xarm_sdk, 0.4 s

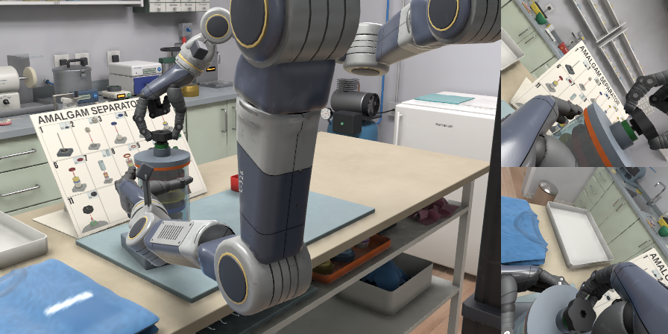R 606 -34 262, -1 0 -100, 73 68 0, 34, tips 14 23 124, 24 73 125, 6 71 125, -10 40 60, -21 40 55. L 600 -16 179, 34 -93 11, -94 -34 0, 96, tips 15 18 120, 21 -110 122, 4 -112 122, -12 -113 118, -28 -110 98. Base. Camera -280 663 515, 65 -70 -28, -73 -68 0
right.set_servo_cartesian([605.8, -33.8, 262.0, -179.7, -0.2, 132.8])
right.set_gripper_position(303)
right.move_thumb(14.0, 22.7, 124.0)
right.move_index(24.2, 72.5, 125.1)
right.move_middle(6.1, 71.4, 125.3)
right.move_ring(-9.9, 40.1, 60.2)
right.move_little(-20.8, 40.0, 54.7)
left.set_servo_cartesian([599.8, -15.8, 179.3, 1.5, -83.9, 108.5])
left.set_gripper_position(850)
left.move_thumb(14.8, 18.3, 119.9)
left.move_index(20.9, -110.1, 122.4)
left.move_middle(3.6, -112.4, 121.8)
left.move_ring(-12.4, -112.9, 118.3)
left.move_little(-28.3, -109.6, 98.0)
base.move(0.0, 0.0, 0.0)

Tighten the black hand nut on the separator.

right.set_servo_cartesian([605.2, -33.0, 262.2, -179.9, -0.2, 88.7])
right.set_gripper_position(172)
right.move_thumb(16.9, 36.7, 121.2)
right.move_index(23.1, 64.8, 123.2)
right.move_middle(6.0, 64.7, 123.1)
right.move_ring(-10.0, 41.1, 57.8)
right.move_little(-21.0, 40.1, 52.1)
left.set_servo_cartesian([599.8, -15.8, 179.3, 1.6, -83.9, 108.4])
left.move_thumb(14.9, 18.1, 119.1)
left.move_index(21.0, -114.6, 120.1)
left.move_middle(3.6, -112.4, 121.7)
left.move_ring(-13.3, -113.0, 118.5)
left.move_little(-28.3, -110.1, 98.0)
base.move(-0.1, -0.1, 0.0)
